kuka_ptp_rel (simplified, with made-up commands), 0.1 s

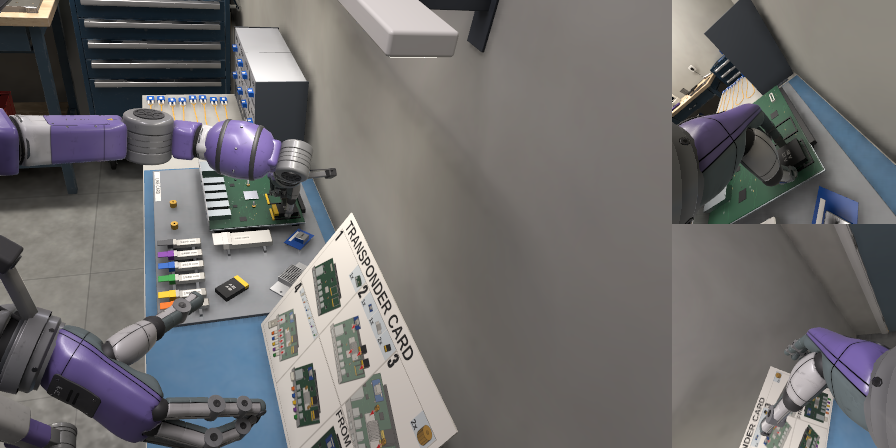R joints 38 74 41 139 -115 95 -42, 421 -356 412, 86 43 -27, 35 -89 -30, 96, tips 15 -12 123, 21 106 124, 4 106 125, -13 107 122. L joints 102 27 -79 48 44 -99 109, 641 336 47, 0 0 -100, 1 -100 0, 19, tips 15 -23 124, 15 -69 125, 6 -45 63, -10 -43 56. Torso joints 440. Base. Camera 397 -669 815, 28 74 -61, 96 -26 11

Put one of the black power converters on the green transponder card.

L: PTP_REL {A1 0.10, A2 0.00, A3 0.04, A4 0.00, A5 0.00, A6 -0.10, A7 -0.09}
L: GRIP(4.0)
